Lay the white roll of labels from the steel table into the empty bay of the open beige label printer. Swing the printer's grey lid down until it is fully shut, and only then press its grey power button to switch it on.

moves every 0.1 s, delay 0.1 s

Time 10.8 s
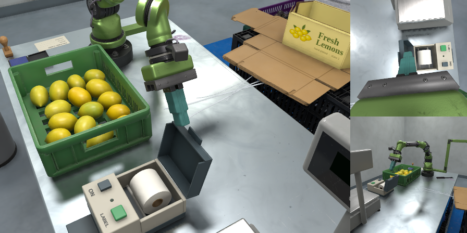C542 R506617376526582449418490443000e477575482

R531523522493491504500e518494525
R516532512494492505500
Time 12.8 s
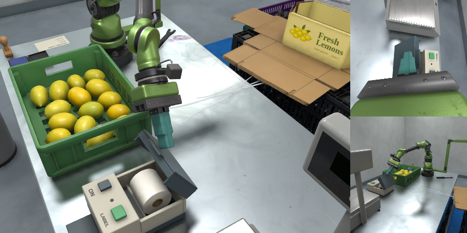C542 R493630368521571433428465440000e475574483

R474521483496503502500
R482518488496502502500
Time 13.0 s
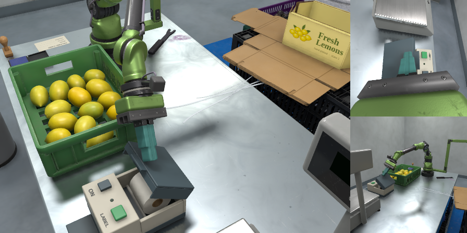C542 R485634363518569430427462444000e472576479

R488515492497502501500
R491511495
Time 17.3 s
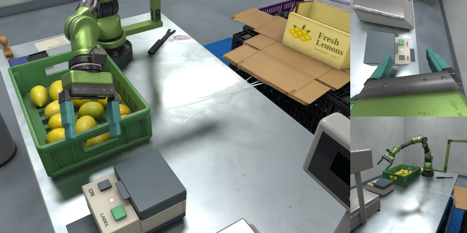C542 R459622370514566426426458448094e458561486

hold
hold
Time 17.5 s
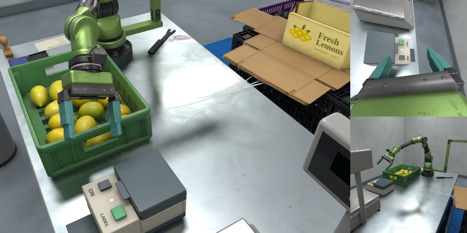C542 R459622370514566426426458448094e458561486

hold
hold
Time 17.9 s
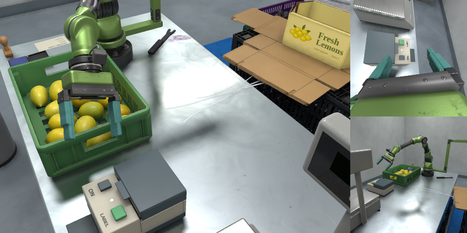C542 R459622370514566426426458448094e458561486

hold
hold
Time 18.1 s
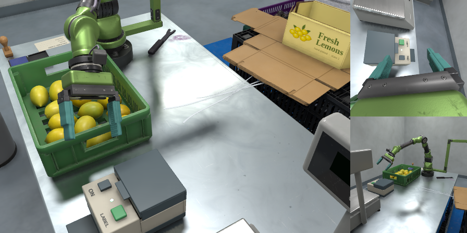C542 R459622370514566426426458448094e458561486

done
